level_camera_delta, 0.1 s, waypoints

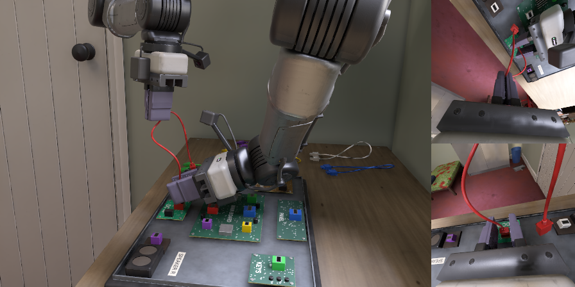R -62 278 680, -91 38 14, 16 1 99, 24. L -99 147 704, -7 100 -6, 60 0 -80, 2. Base. Camera 344, 0 27 96, 100 -1 0

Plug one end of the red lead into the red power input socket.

R502489499500500499500 L500500500500500500499 B500500500
